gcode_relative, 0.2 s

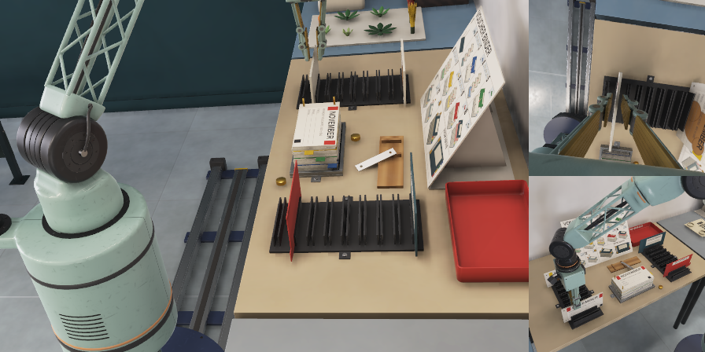R 711 -463 122, -2 1 -100, 0 -100 -1, 24. Camera -1107 -679 942, 81 19 -56, 13 -98 -13

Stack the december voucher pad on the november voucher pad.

G91 G1 X1.3 Y-0.2 Z-1.1
